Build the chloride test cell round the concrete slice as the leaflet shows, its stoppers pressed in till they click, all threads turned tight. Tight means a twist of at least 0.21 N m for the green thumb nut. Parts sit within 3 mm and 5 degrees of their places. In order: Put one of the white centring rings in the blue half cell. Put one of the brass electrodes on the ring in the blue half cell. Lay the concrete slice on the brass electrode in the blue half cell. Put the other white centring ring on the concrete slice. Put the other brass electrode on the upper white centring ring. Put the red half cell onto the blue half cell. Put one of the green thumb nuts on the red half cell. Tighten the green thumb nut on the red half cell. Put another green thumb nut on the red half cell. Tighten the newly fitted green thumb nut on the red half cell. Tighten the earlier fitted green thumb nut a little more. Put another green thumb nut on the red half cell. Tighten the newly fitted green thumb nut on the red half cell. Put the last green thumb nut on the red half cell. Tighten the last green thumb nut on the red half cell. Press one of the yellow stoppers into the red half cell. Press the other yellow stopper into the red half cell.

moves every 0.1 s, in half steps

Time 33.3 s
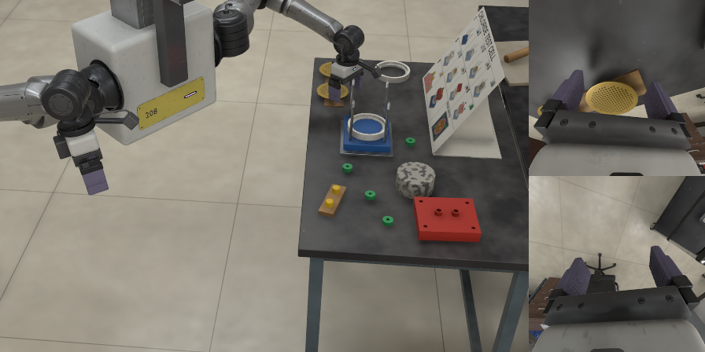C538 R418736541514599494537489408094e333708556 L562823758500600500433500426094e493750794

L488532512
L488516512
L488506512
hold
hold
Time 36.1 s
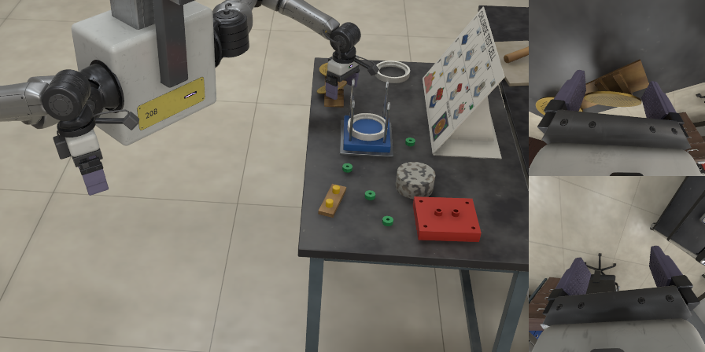C538 R418736541514599494537490408094e333708556 L560819760500600500433500426087e490748794

L504440486498502499500e492490502
L509432477498502496500e496484502
L510446476497502498500e504490500
L505474487
hold
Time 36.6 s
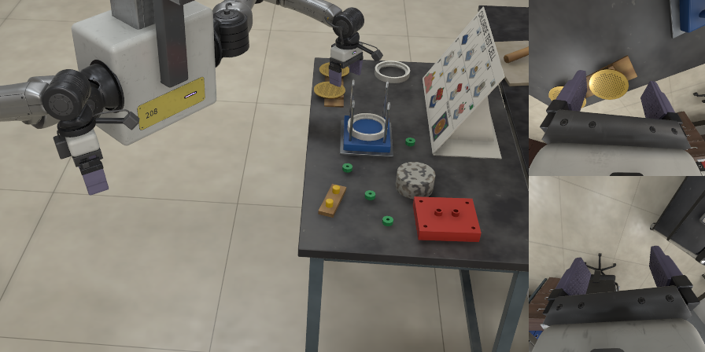C538 R418736541514599494537489408094e333708556 L562806756502600498432499427086e490746794

L498502499500500500500
hold
L500500500500500500508
L499506502500504500500
L495518504502508501500
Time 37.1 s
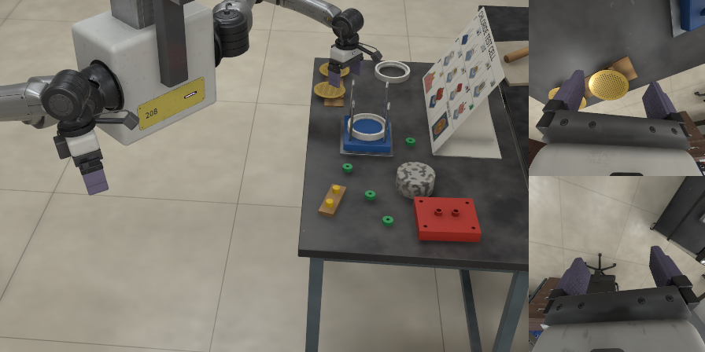C538 R418736541514599494537489408094e333708556 L561807756501600498430499428094e490746794

L491536507502516501500
L490554508502524501500e500508500
L488562509503522502500e503512499
L489562510503516502500e505512499
L491548511502510501500
